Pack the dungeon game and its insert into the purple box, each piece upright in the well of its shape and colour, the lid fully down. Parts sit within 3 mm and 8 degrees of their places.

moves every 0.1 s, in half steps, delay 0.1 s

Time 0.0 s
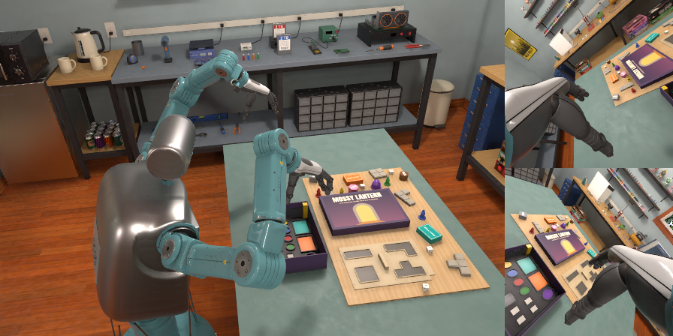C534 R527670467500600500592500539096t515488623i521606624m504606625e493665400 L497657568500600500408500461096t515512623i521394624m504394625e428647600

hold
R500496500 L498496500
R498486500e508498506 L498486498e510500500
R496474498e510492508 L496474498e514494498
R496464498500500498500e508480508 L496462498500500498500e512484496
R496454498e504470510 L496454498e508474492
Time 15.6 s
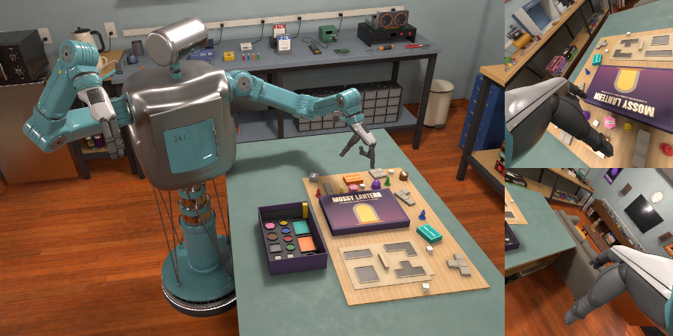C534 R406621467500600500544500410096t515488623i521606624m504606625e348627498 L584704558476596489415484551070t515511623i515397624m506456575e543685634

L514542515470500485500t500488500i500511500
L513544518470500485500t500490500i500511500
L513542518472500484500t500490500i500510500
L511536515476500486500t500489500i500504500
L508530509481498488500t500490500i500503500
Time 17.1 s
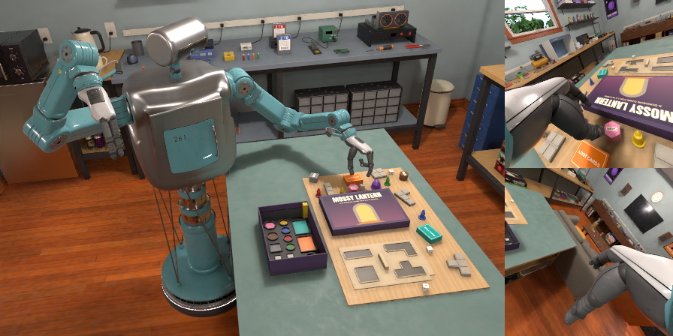C534 R406621467500600500544500410096t515488623i521606624m504606625e348627498 L588718559492590457416517551030t516484625i516423625m506456574e525703643

hold
L486518492500502500500
L472536484
L470546485498502501500
L477546488t500497500i500503500
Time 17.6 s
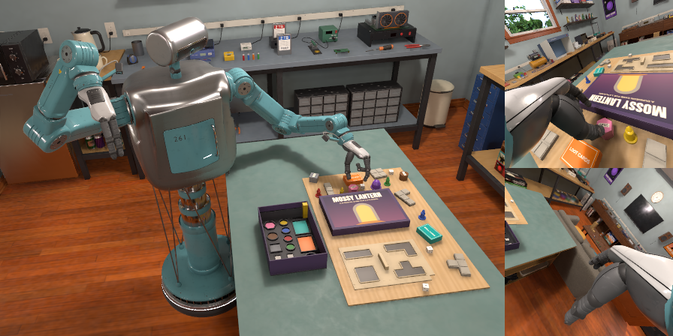C534 R406621467500600500544500410096t515488623i521606624m504606625e348627498 L584723557492590457416517552030t516484625i516423625m506456574e523705643

L487544494t500491500i500508500
L495538496t500498500i500501500
L497524499t500493499i500506499m500500499
Lt499496500i499504500m500500501
Lt499495500
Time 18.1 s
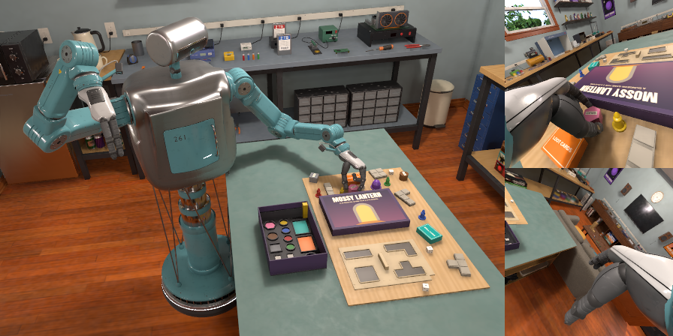C534 R406621467500600500544500410096t515488623i521606624m504606625e348627498 L582732556491590457416517552020t516477624i516429625m506456573e518708642

L500500500t500501500i500499500
Lt501495499i501506499m500500499
Lt501489497i501512497m500500497
Lt501485496i502515496
L500484500m500500497
L500456500t501484496i502514496m500500497
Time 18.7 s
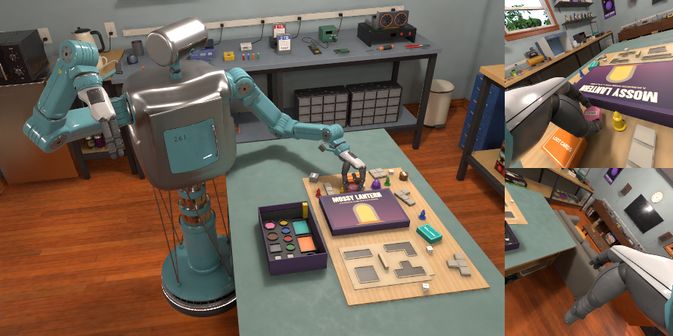C534 R406621468500600500544500410096t515488623i521606624m504606625e348627498 L582732556492590457416517552015t515474624i515432625m506456572e518708642

L499430498m500500497
L494418497m500500497
L486428492500508500500m500500497
L476452486499520498500
L466476481499530498500m500500497
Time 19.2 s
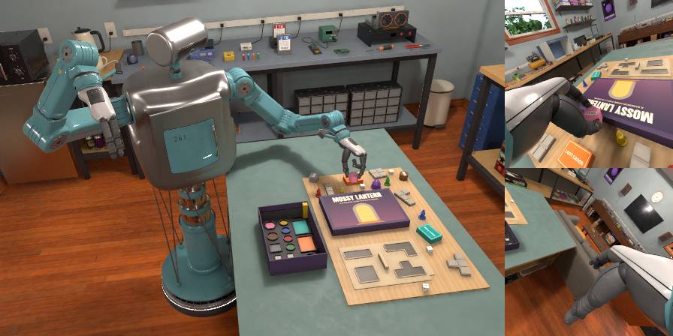C534 R406621468500600500544500410096t515488623i521606624m504606625e348627498 L580716555491590457417517553015t515474624i516432625m506456567e523704643

L456490477497536499500
L452498473497536499500
L451500471496536498500m500499498
L451500471496538498500
L450500474497538499500
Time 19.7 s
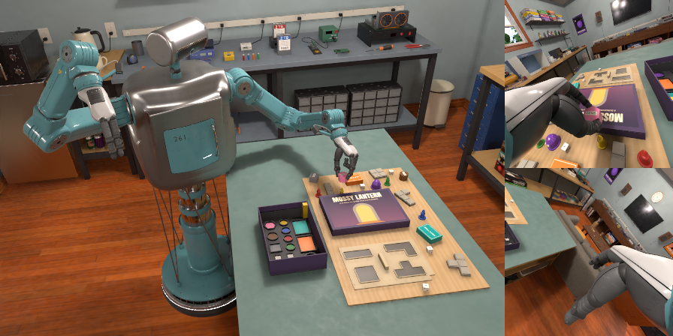C534 R406621468500600500544500410096t515488623i521606624m504606625e348627498 L568713549480589460437520575015t515474624i516432625m506456564e527702643

L449500472497536499500
L449500472497536499500
L449500472497538499500
L449500472497538499500
L451500471496536500500
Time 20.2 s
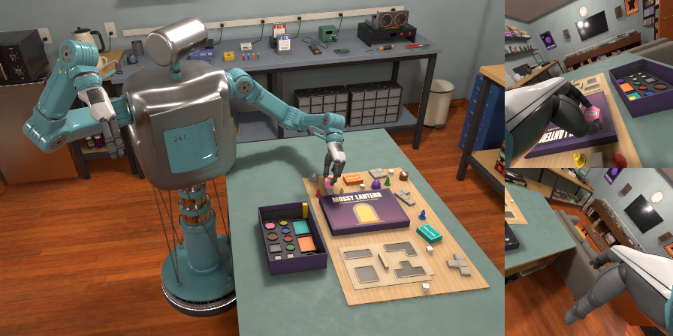C534 R406621468500600500544500410096t515488623i521606624m504606625e348627498 L555713542469589466466523591016t515474624i516432625m506455563e530700639

L451500471496536500500
L451500471496536500500
L449500472497538502500
L449500472497538502500
L449500472497536499500
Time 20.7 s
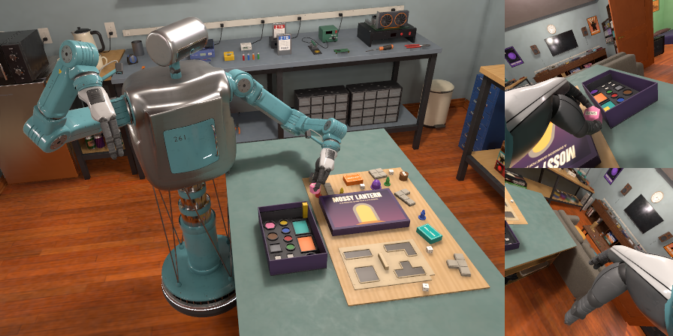C534 R406621468500600500544500410096t515488623i521606624m504606625e348627498 L542713535460588474494526596016t515474624i516432625m506455563e533700630

L448500470497536499500
L448500470497536502500
L450500469497536502500
L448500470497536502500
L448498470497536502500
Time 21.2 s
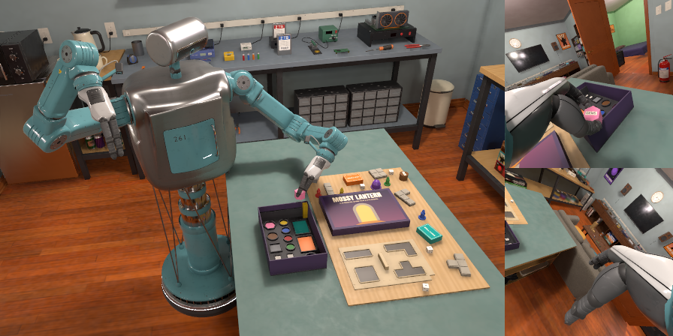C534 R406621468500600500544500410096t515488623i521606624m504606625e348627498 L529713528453587487526528592016t515474624i516432625m506455563e533700616

L449500472498536501500
L451500471498536501500
L450500469498536504500
L448500470498536504500
L446500471498536501500
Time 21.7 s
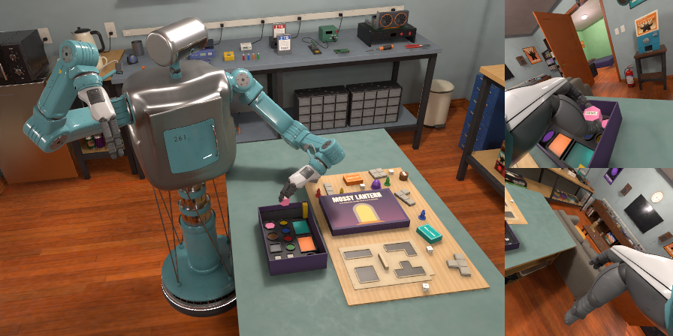C534 R406621468500600500544500410096t515488623i521606624m504606625e348627498 L514713520449586502557532576016t515474624i516432625m506455563e531698599

L452500473498534501500
L459500478498528501500
L473500486498518501500
hold
hold
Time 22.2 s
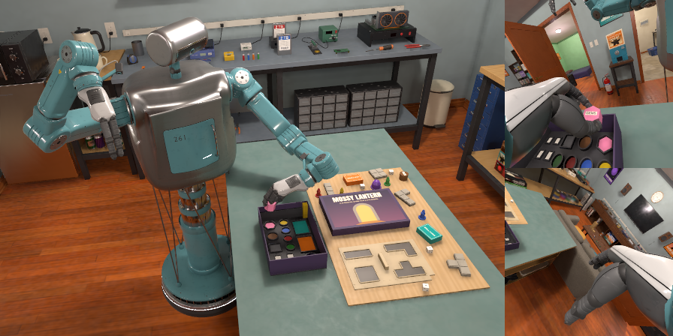C534 R406621467500600500544500410096t515488623i521606624m504606625e348627498 L502713514450585515575534557016t515474624i516432625m506455563e526694584

L500498500500500500500
hold
L499504498
L502524499
L502546499
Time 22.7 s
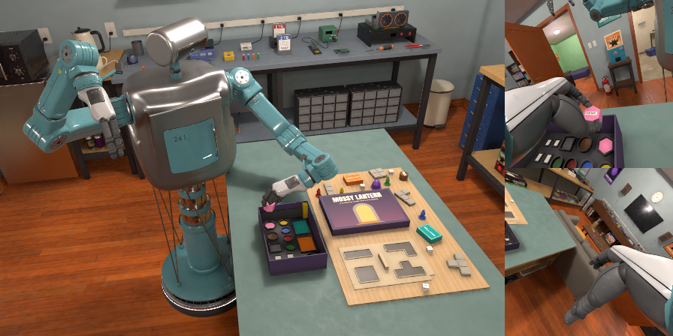C534 R406621468500600500544500410096t515488623i521606624m504606625e348627498 L502714514450585515575534557016t515474624i516432625m506455563e526694584

L499556498503500501500
L499556498
L499552498t503484496
L500546500
L500532500
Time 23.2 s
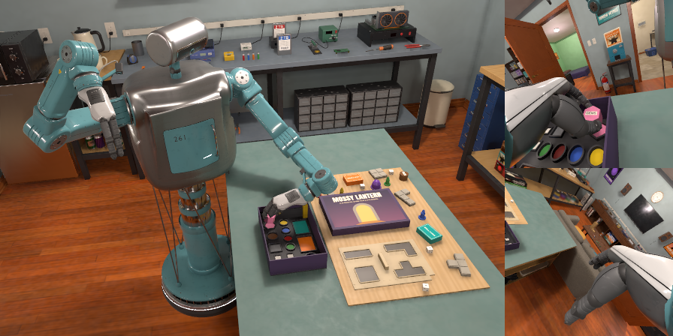C534 R406621467500600500544500410096t515488623i521606624m504606625e348627498 L502727513450585516575534557016t516474624i516432625m506455563e523696583

L500516500
L504506502
L505504504
L503504501505500493500
L496506498512500484500
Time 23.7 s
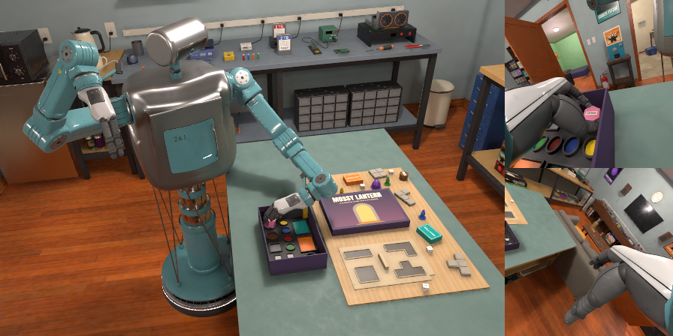C534 R406621468500600500544500410096t515488623i521606624m504606625e348627498 L503731514450585517575533557016t516474624i516432625m506455563e522697583

L493504495516500479500
L493504495514500480500
L495502496509500488500t500485496
hold
hold
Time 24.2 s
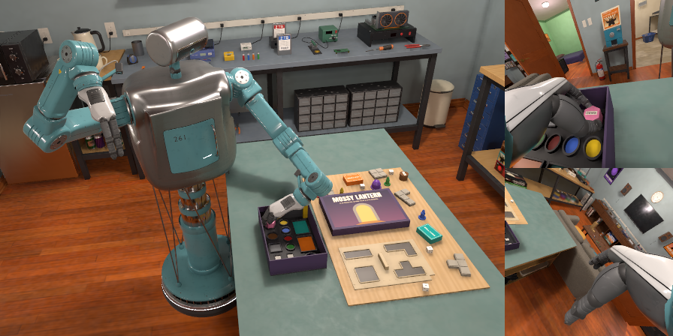C534 R406621468500600500544500410096t515488623i521606624m504606625e348627498 L502732513462589526579516560016t516474624i516432625m506455563e522695581

hold
Lt501492499i501507499
Lt501500500i500501500
Lt500501500i500499500
Lt500501500i500499500
Lt500502500i500498500
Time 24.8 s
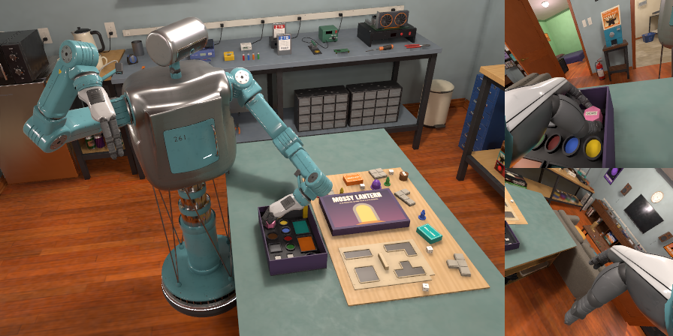C534 R406621468500600500544500410096t515488623i521606624m504606625e348627498 L502732513462589526579516560019t516476625i515430625m506455563e522695580

Lt500502500i500498500
Li500498500
Lt500503500m500501504
Lm500501506
hold
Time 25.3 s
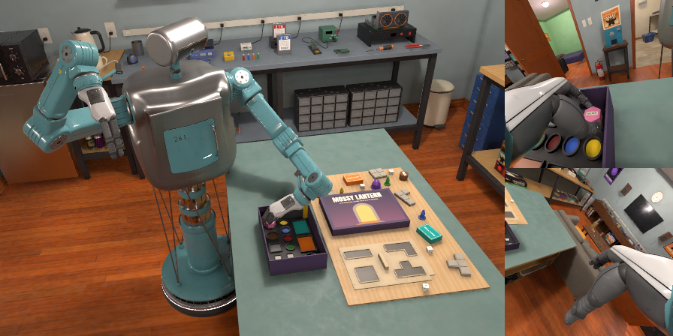C534 R406621468500600500544500410096t515488623i521606624m504606625e348627498 L502732513462589526579516560022t516479625i515428625m506456565e522695580

hold
hold
L500498500
L500494500i500499500
L500478500
L500452500
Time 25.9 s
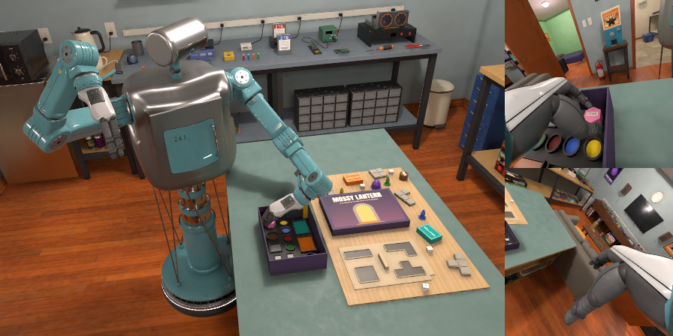C534 R406621467500600500544500410096t515488623i521606624m504606625e348627498 L502731513462589526579516560023t516480625i515428625m506456569e522695581

L504430502t500495500i500504500m500500506
L511420507t500495499i500503500m500500505
L520432511500490500500t500490498i501509498m500500501
L529456518502476499500t500485497i501514497m500500497
L538480522502466499500t499502500i499499500m500500501
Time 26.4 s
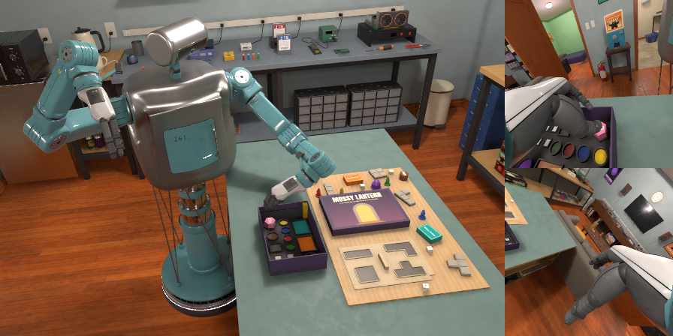C534 R406621467500600500544500410096t515488623i521606624m504606625e348627498 L505714515462589524576515564012t516472623i516434624m506456572e526692582

L546494527502464499500t500499500i500501500m500500501
L548500527502462499500t499507502i499493502m500500502
L548500527502462499500t500504501m500500502
L548500527502462499500
L548502530502462499500
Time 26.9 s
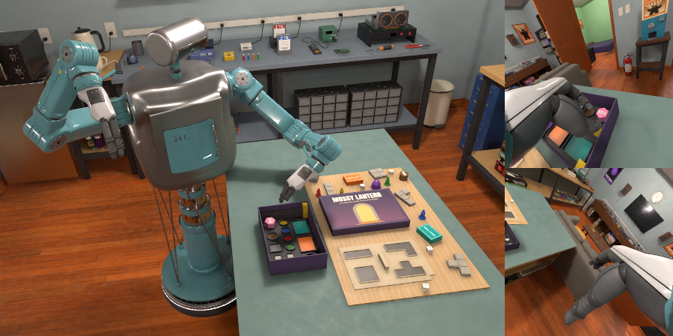C534 R406621468500600500544500410096t515488623i521606624m504606625e348627498 L516713521457590511550513585015t515474624i515432625m506457574e533695598

L548502530502462499500
L549500529502464499500
L551500528502464499500
L549500529503462501500
L548500530504462500500
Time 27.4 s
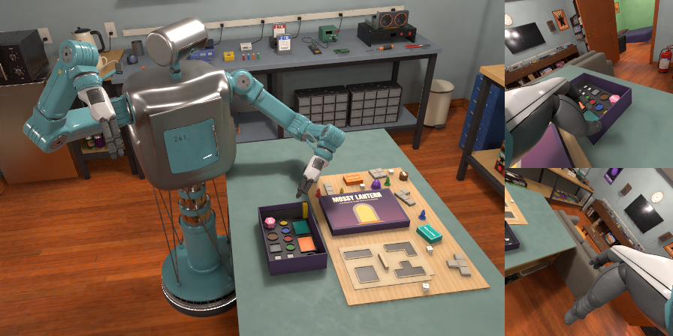C534 R406621467500600500544500410096t515488623i521606624m504606625e348627498 L529713528456590498519512598016t515475624i515431625m506457574e536697615

L548500530503462498500
L549500529502462499500
L549500529503462501500
L549500529503462501500
L548502527502462499500
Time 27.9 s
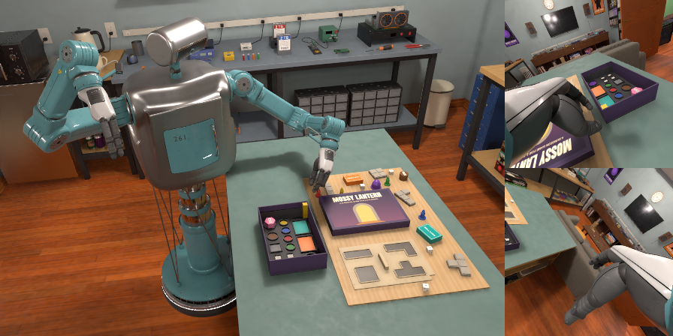C534 R406621468500600500544500410096t515488623i521606624m504606625e348627498 L542713536459590485484509598016t515475624i515431625m506457574e536696629

L548502527502462499500
L547500528503464501500
L548500530503464501500
L547500528503462501500
L548500527503462501500
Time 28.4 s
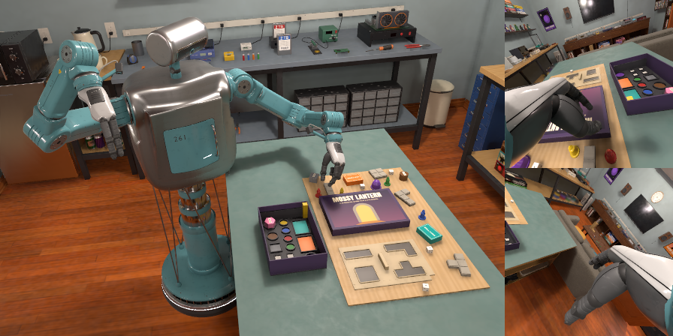C534 R406621467500600500544500410096t515488623i521606624m504606625e348627498 L555713543466590474452507587016t515475624i515431625m506457574e534696639

L548500527503462501500
L547502528503462501500
L547502528504462500500
L547500528503462501500
L548500527503462501500
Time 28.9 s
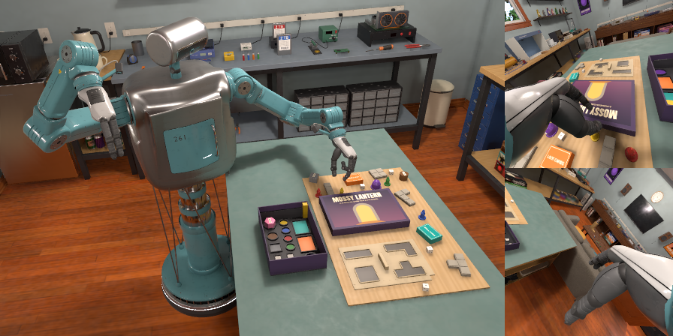C534 R406621468500600500544500410096t515488623i521606624m504606625e348627498 L568713550476591466425505566016t515475624i515431625m506457574e532696644

L546502527503462501500
L546500527503462501500
L546500527501462502500
L548500527501462502500
L548500527501462502500
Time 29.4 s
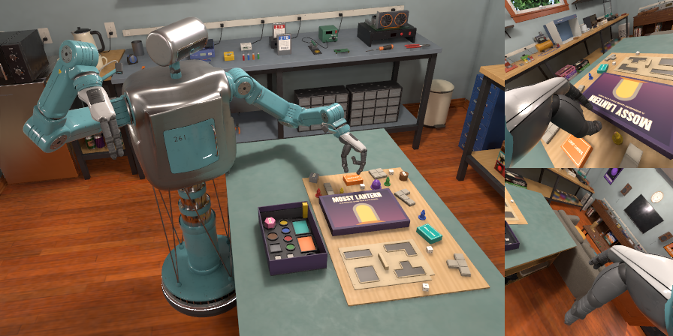C534 R406621468500600500544500410096t515488623i521606624m504606625e348627498 L581713557487591460407502536016t515475624i515431625m506457574e530698644

L548500527501462502500
L545502525501462502500
L535508521503464501500
L526522517503472501500
L520538511e493506500
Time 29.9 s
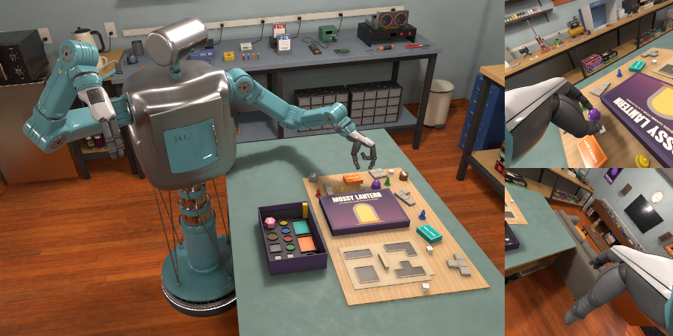C534 R406621468500600500544500410096t515488623i521606624m504606625e348627498 L592714564499591459400500504016t515475624i515431625m506457574e530699641

L513538506500496500500
L506522503
hold
hold
hold
L492520491501506502500
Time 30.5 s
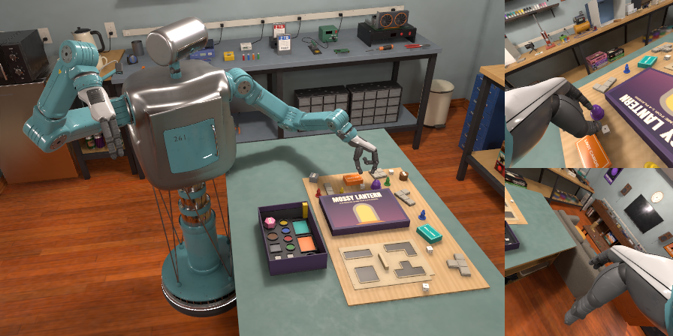C534 R406621467500600500544500410096t515488623i521606624m504606625e348627498 L595720565500591459400500500016t515475624i515431625m506457574e529700641

L484542484501512502500
L484550484500514500500
L487548489500510500500
L494546494
L499540498
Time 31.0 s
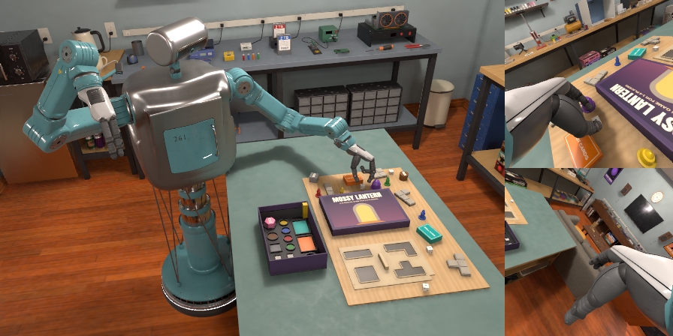C534 R406621467500600500544500410096t515488623i521606624m504606625e348627498 L592729562496592460400499508016t515475624i515431625m506457574e526703641

L500524500
hold
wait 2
L500500500
L500496500t500498500i500503500
L500494500t500492500i500508500
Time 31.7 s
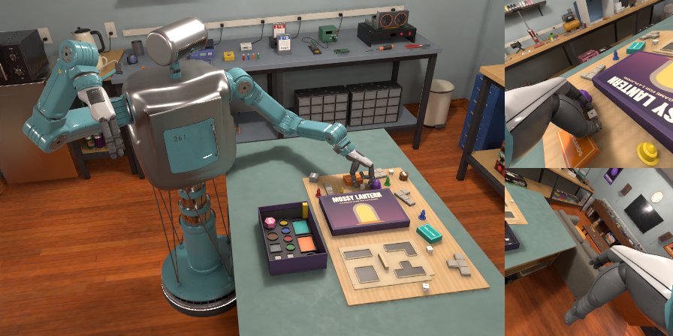C534 R406621468500600500544500410096t515488623i521606624m504606625e348627498 L592734562496591460400499508016t515475624i515431625m506457574e525704640

Lt500498500i500504500
Lt500492499i501508498m500500498
Lt500499500i500503500m500499500
Lt500497500i500503500m500500501
Lt500499500m500500501
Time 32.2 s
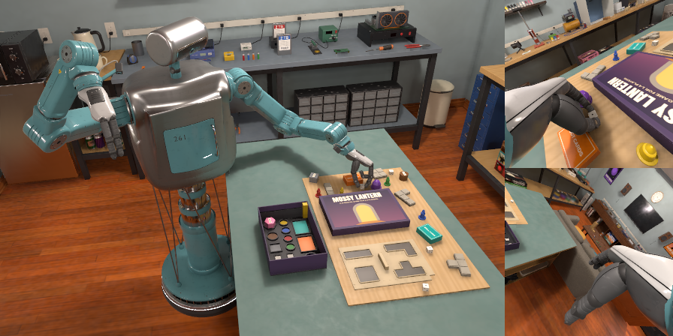C534 R406621468500600500544500410096t515488623i521606624m504606625e348627498 L592734562496591460400499508006t515469624i516439625m506456574e525704640

Lt501493498i501507497m500500497
Lt501487496i502512495m500500497
Lm500500497
Lt501486496i502512496m500500497
Lm500500497
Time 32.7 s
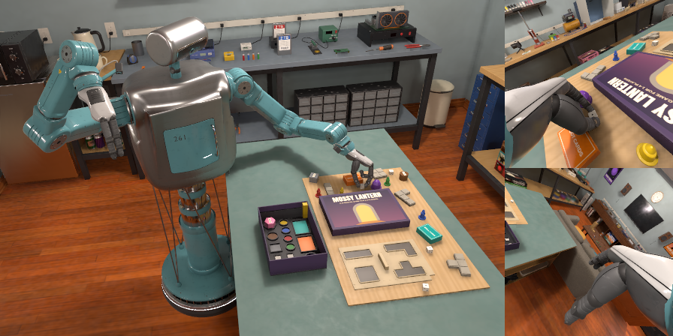C534 R406621468500600500544500410096t515488623i521606624m504606625e348627498 L592734562496591460400499508003t515467624i516441624m506456571e525704640

Lm500500497
Li502513496m500500497
hold
Lm500500497
hold
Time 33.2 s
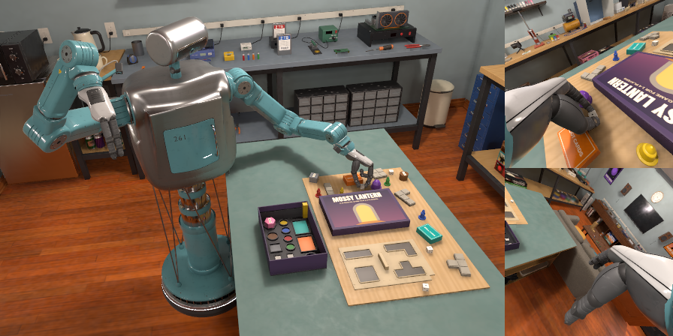C534 R406621468500600500544500410096t515488623i521606624m504606625e348627498 L592734562496591460400499508003t515467624i516441625m507456566e525704640

Lm500500497
L500484500
L500454500
L499428498
L495416496
L483424482503508501500e532472495
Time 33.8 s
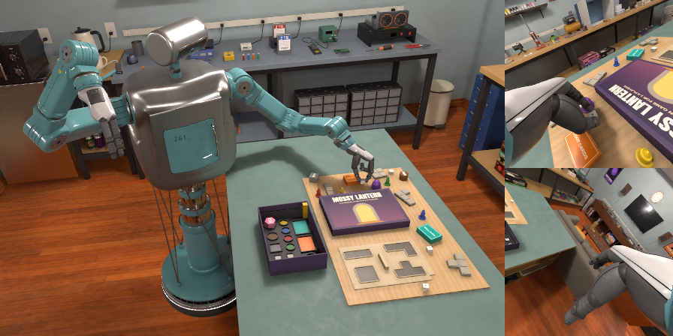C534 R406621468500600500544500410096t515488623i521606624m504606625e348627498 L592725562496591460400500508003t515467624i516441625m507456563e527702640

L462444459504520502500e530474487
L443470438506530503500e525482476
L429488426506534503500
L423498420506536503500
L422498418506536503500
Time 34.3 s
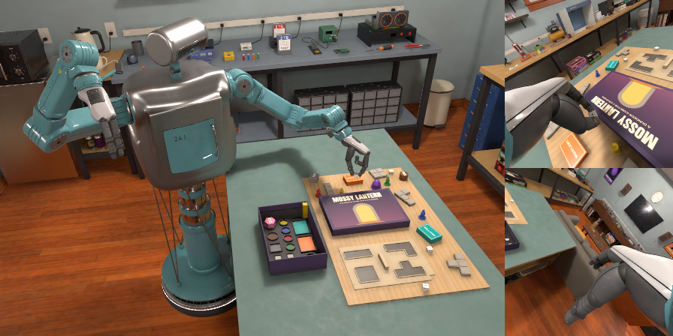C534 R406621468500600500544500410096t515488623i521606624m504606625e348627498 L580713550488593465404498527003t515467624i516441625m507456563e534697635

L422498418506536503500
L425500419506536503500
L425500419505538501500
L422500418507536500500
L420500419507536500500
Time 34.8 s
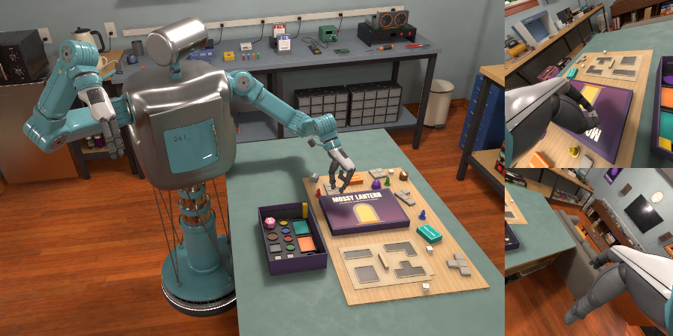C534 R406621468500600500544500410096t515488623i521606624m504606625e348627498 L560713529477594477417493556003t515467624i516441625m507456563e536696619

L421500416507536500500
L422500418507536500500
L421498416507536500500
L419498417506536499500
L420498419505536497500
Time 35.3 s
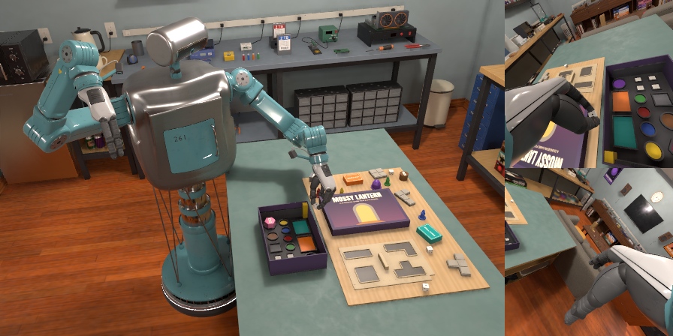C534 R406621468500600500544500410096t515488623i521606624m504606625e348627498 L539713508471596493440488579003t515467624i516441625m507456563e533695597

L422500418505536497500
L422500418505536497500
L420500419505536497500
L420500419505536497500
L430502427505530497500
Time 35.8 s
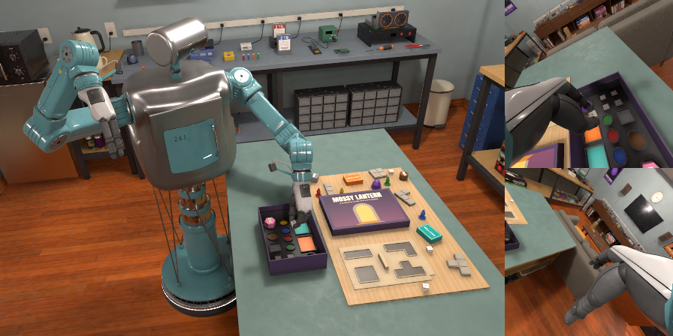C534 R406621467500600500544500410096t515488623i521606624m504606625e348627498 L518713487474596508469484594003t515466624i516441625m507456563e523687574

L445506446502522496500
L467508468501514497500
L487506486
L498502497
hold
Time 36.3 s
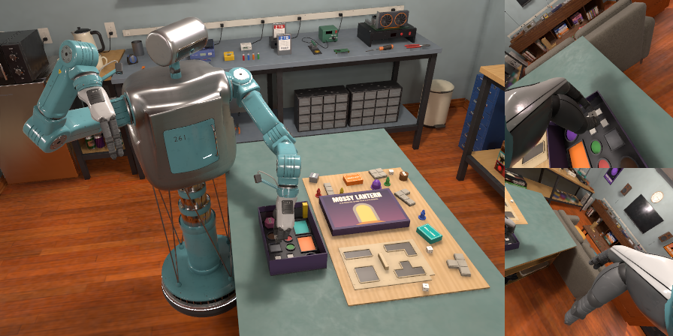C534 R406621467500600500544500410096t515488623i521606624m504606625e348627498 L506714475478596516486481597003t515466624i516441625m507456563e513679561

hold
L503524501
L503548501
L501560502
L500558500499498498500
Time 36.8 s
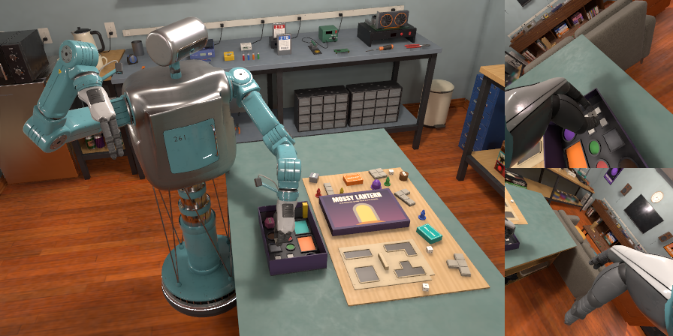C534 R406621468500600500544500410096t515488623i521606624m504606625e348627498 L506719475478596515486481597003t515466624i516441625m507456563e513681562

L500552500
L500546500
L500530500500500500500
L500518500
L496506498
